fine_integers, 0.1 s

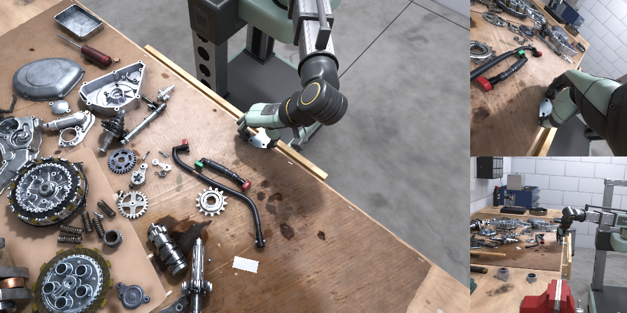R 316 -525 816, 0 0 -100, -97 -25 0, 50, tips 15 14 124, 24 79 125, 6 79 126, -10 40 66. Camera 541 -900 1535, -29 37 -88, 75 66 3
31629,-52498,81618,24793,-19250,13,4967,1476,1434,12450,2389,7901,12541,597,7901,12558,-994,3995,6611

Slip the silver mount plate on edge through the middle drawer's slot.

31630,-52429,82454,25172,-18764,18,4970,1472,1449,12451,2386,7920,12542,593,7916,12559,-999,4057,6559
